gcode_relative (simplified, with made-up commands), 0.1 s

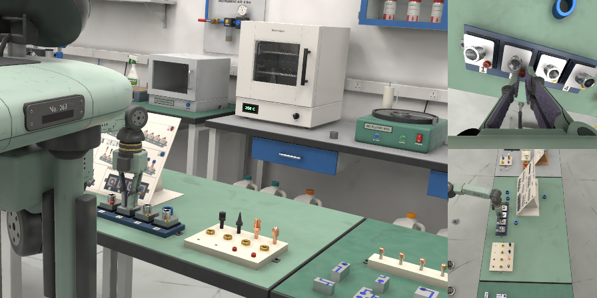R 783 131 62, 0 0 -100, 1 -100 0, 11. Base. Camera -605 -614 584, 92 31 -22, 34 -94 7

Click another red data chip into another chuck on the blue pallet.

G91 G1 X0.0 Y0.1 Z-2.0 A0.0 B0.0 C0.0 S0.0
